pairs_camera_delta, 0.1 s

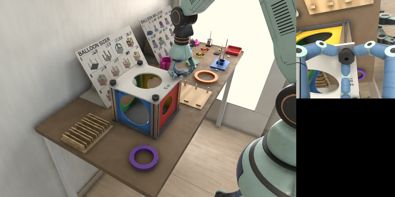R 131 -101 948, 0 79 61, 34 57 -75, 31, tips 0 -23 132, 20 12 132, -20 12 133. Base. Camera 690, 0 -80 -60

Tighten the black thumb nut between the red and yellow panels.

position x=+0 y=+0 z=+0 rotation rx=-0.1 ry=-0.1 rz=-0.1 grip=+1 index index_x=+0 index_y=+0 index_z=+0 middle middle_x=+0 middle_y=+0 middle_z=+0 | base forward=+0 left=+0 turn_left=+0.0
